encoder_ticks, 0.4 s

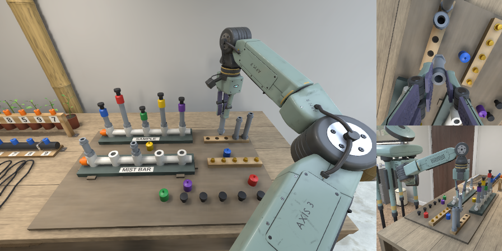R joints 54 110 -74 74 -74 110 -85, 766 -138 181, 1 0 -100, -93 -36 0, 18. Torso joints 602. Base. Head 0 35. Camera 244 0 488, 81 0 -58, 0 -100 0
2667,3300,1209,2895,1204,3299,1076,18,602,0,0,2048,2050,2451

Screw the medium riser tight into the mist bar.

2680,3309,1263,3018,1256,3316,701,15,604,0,0,2048,2051,2450
